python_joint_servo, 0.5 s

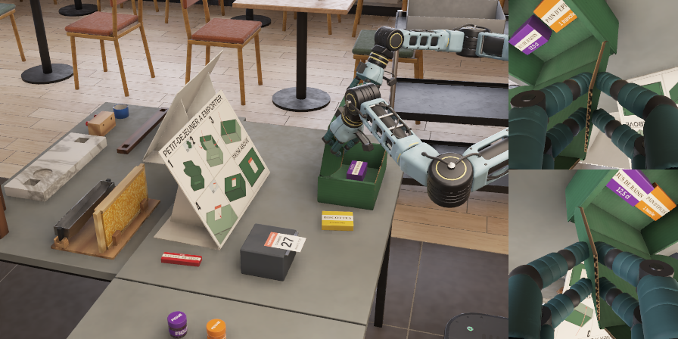R joints 72 52 -66 98 86 -68 -85, 569 -161 198, 33 43 -84, -63 76 14, 0, tips 19 -9 131, 19 5 131, -19 7 131, -19 -7 130. L joints 63 43 -55 98 76 -75 -81, 570 119 198, 33 -43 -84, 63 76 -14, 0, tips 19 9 131, 19 -6 130, -19 -9 132, -19 6 130. Torso joints 692. Base. Camera 287 1698 1018, 27 -83 -49, -95 -30 -2
right.servo_j([1.249, 0.916, -1.146, 1.711, 1.500, -1.188, -1.490])
right.gripper.move(0.000)
right.move_thumb(0.019, -0.009, 0.131)
right.move_index(0.019, 0.005, 0.131)
right.move_middle(-0.019, 0.007, 0.131)
right.move_ring(-0.019, -0.007, 0.130)
left.servo_j([1.105, 0.748, -0.953, 1.707, 1.321, -1.311, -1.421])
left.gripper.move(0.000)
left.move_thumb(0.019, 0.009, 0.131)
left.move_index(0.019, -0.006, 0.130)
left.move_middle(-0.019, -0.009, 0.132)
left.move_ring(-0.019, 0.006, 0.130)
torso.move(0.692)
base.move(0.000, 0.000, 0.000)

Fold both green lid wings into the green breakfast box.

right.servo_j([1.150, 1.024, -1.158, 1.940, 1.306, -0.939, -0.899])
right.move_thumb(0.019, 0.000, 0.127)
right.move_index(0.019, -0.007, 0.125)
right.move_middle(-0.019, -0.006, 0.125)
right.move_ring(-0.019, 0.001, 0.126)
left.servo_j([0.943, 0.821, -0.904, 1.929, 1.122, -1.119, -0.861])
left.move_thumb(0.019, 0.000, 0.127)
left.move_index(0.019, 0.007, 0.124)
left.move_middle(-0.019, 0.006, 0.125)
left.move_ring(-0.019, -0.003, 0.126)
